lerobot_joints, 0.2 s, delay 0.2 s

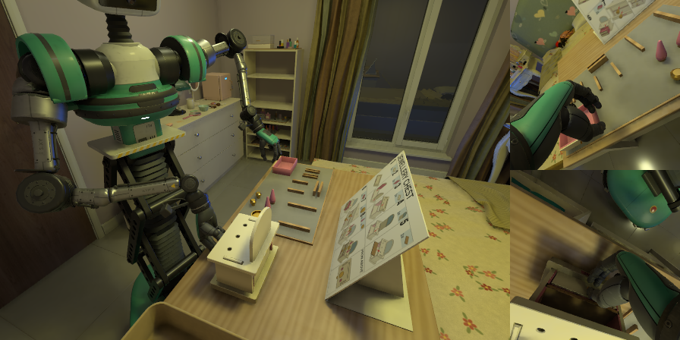R joints 23 26 -63 100 8 -72 -122, 441 -49 39, 90 9 -43, -42 -4 -90, 6, tips 15 36 124, 23 57 125, 6 58 125, -10 40 66, -21 39 60. L joints 23 109 -79 132 -7 -33 112, 261 422 105, 1 1 -100, -96 -26 -1, 24, tips 15 -27 125, 24 -67 125, 6 -66 125, -10 -40 66, -21 -39 60. Torso joints 397. Base. Camera 840 -406 575, -55 69 -46, 78 62 -1
{"right_j1.pos": 23.5, "right_j2.pos": 25.6, "right_j3.pos": -63.1, "right_j4.pos": 99.8, "right_j5.pos": 8.4, "right_j6.pos": -72.3, "right_j7.pos": -121.7, "right_grip.pos": 6, "right_thumb_x.pos": 14.7, "right_thumb_y.pos": 36.4, "right_thumb_z.pos": 124.2, "right_index_x.pos": 23.3, "right_index_y.pos": 57.3, "right_index_z.pos": 125.3, "right_middle_x.pos": 6.2, "right_middle_y.pos": 57.8, "right_middle_z.pos": 125.2, "right_ring_x.pos": -9.6, "right_ring_y.pos": 40.5, "right_ring_z.pos": 65.9, "right_little_x.pos": -21.4, "right_little_y.pos": 39.3, "right_little_z.pos": 59.7, "left_j1.pos": 22.8, "left_j2.pos": 109.3, "left_j3.pos": -79.4, "left_j4.pos": 131.7, "left_j5.pos": -7.3, "left_j6.pos": -32.7, "left_j7.pos": 112.2, "left_grip.pos": 25, "left_thumb_x.pos": 15.1, "left_thumb_y.pos": -27.4, "left_thumb_z.pos": 124.7, "left_index_x.pos": 24.1, "left_index_y.pos": -66.6, "left_index_z.pos": 125.2, "left_middle_x.pos": 6.0, "left_middle_y.pos": -66.1, "left_middle_z.pos": 125.4, "left_ring_x.pos": -9.6, "left_ring_y.pos": -39.9, "left_ring_z.pos": 65.7, "left_little_x.pos": -21.2, "left_little_y.pos": -38.8, "left_little_z.pos": 59.7, "t1.pos": 396.7, "forward.pos": 0.0, "left.pos": 0.0, "turn_left.pos": 0.0}

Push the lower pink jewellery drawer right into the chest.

{"right_j1.pos": 23.5, "right_j2.pos": 25.6, "right_j3.pos": -63.1, "right_j4.pos": 99.9, "right_j5.pos": 8.4, "right_j6.pos": -72.3, "right_j7.pos": -121.7, "right_grip.pos": 7, "right_thumb_x.pos": 14.7, "right_thumb_y.pos": 36.1, "right_thumb_z.pos": 124.2, "right_index_x.pos": 23.3, "right_index_y.pos": 57.4, "right_index_z.pos": 125.4, "right_middle_x.pos": 6.1, "right_middle_y.pos": 57.8, "right_middle_z.pos": 124.7, "right_ring_x.pos": -9.6, "right_ring_y.pos": 40.5, "right_ring_z.pos": 66.0, "right_little_x.pos": -21.2, "right_little_y.pos": 39.5, "right_little_z.pos": 59.5, "left_j1.pos": 33.2, "left_j2.pos": 112.4, "left_j3.pos": -92.8, "left_j4.pos": 117.2, "left_j5.pos": -24.0, "left_j6.pos": -15.6, "left_j7.pos": 125.1, "left_grip.pos": 25, "left_thumb_x.pos": 15.1, "left_thumb_y.pos": -27.5, "left_thumb_z.pos": 124.7, "left_index_x.pos": 24.1, "left_index_y.pos": -66.7, "left_index_z.pos": 125.2, "left_middle_x.pos": 5.7, "left_middle_y.pos": -66.5, "left_middle_z.pos": 125.7, "left_ring_x.pos": -9.8, "left_ring_y.pos": -40.7, "left_ring_z.pos": 65.2, "left_little_x.pos": -21.0, "left_little_y.pos": -38.8, "left_little_z.pos": 59.9, "t1.pos": 396.7, "forward.pos": 0.0, "left.pos": 0.0, "turn_left.pos": 0.0}
